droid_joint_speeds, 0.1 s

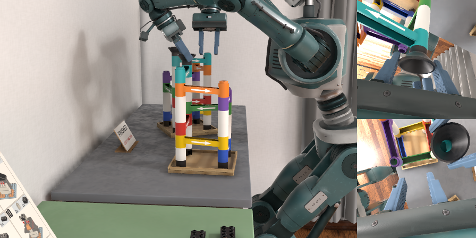R joints 141 6 -111 94 -34 62 163, 358 97 356, 2 31 -95, 100 -5 1, 37. L joints 129 24 -127 74 -25 105 53, 424 144 342, -53 -14 -84, 25 -97 0, 59. Torso joints 303. Base. Camera 263 1706 486, 12 -97 -22, -99 -12 -1

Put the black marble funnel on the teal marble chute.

[0.00, 0.00, 0.00, 0.00, 0.00, 0.00, 0.00, 0.66, 0.01, 0.00, 0.00, 0.01, -0.01, -0.01, 0.00, 0.26, 0.000, 0.000, 0.000, 0.00]
